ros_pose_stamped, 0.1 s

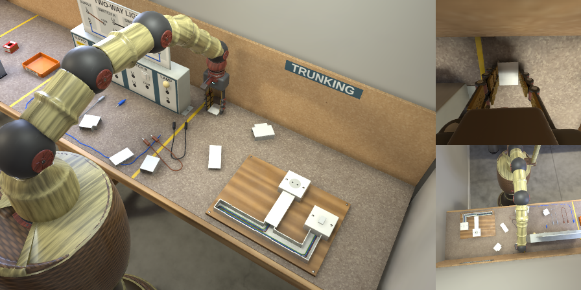R 804 46 24, 1 -1 -100, 12 -99 1, 44. Base. Camera -166 -656 1176, 53 37 -76, 60 -80 3
pose: {position: {x: 0.8035, y: 0.0463, z: 0.0237}, orientation: {x: 0.998, y: 0.058, z: 0.002, w: 0.004}}
gripper: {position: 0.0441}
base: {forward: 0.0000, left: 0.0000, turn_left: 0.000}

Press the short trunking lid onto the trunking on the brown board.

pose: {position: {x: 0.8031, y: 0.0462, z: 0.0324}, orientation: {x: 0.998, y: 0.058, z: 0.002, w: 0.004}}
gripper: {position: 0.0349}
base: {forward: 0.0000, left: -0.0001, turn_left: 0.000}
